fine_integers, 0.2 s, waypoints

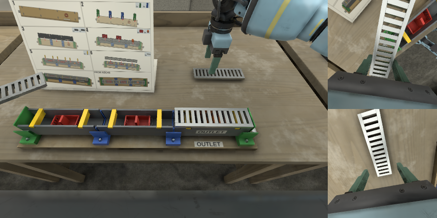R 647 -168 66, -1 0 -100, -100 1 1, 80. L 409 433 145, -1 0 -100, -82 -57 0, 55. Base. Head 0 56. Camera 206 0 414, 56 0 -83, 0 -100 0
64667,-16833,6555,22014,-22311,-81,7989,40929,43315,14493,-27833,14567,130,5517,0,0,0,3,9782

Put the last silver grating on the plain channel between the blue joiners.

64832,-16767,6595,22042,-22340,-5,7989,41218,40315,14593,-26565,16681,8,4533,-2,1,0,-26,9775
